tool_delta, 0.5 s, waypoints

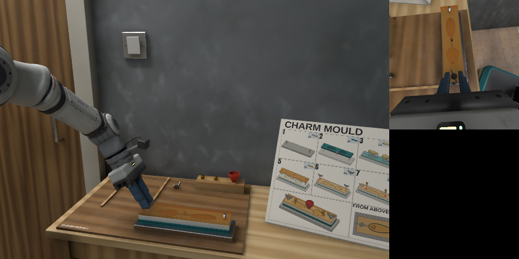R -131 423 769, 48 87 -11, -22 0 -98, 20. Base. Camera 498, 0 28 96, 100 0 0

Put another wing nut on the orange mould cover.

R505500491500500500508
